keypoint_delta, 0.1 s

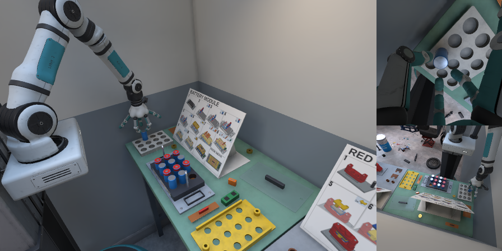R -310 555 1006, -5 99 12, 35 13 -93, 45, tips 0 -31 147, 113 -36 129, 18 25 146, -18 25 146, -112 -36 130. Base. Camera 656, -5 49 87, 100 10 0

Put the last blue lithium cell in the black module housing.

R501509501504500493498498509t500505500i500500500m498497500r503496500l499499499 B500500500
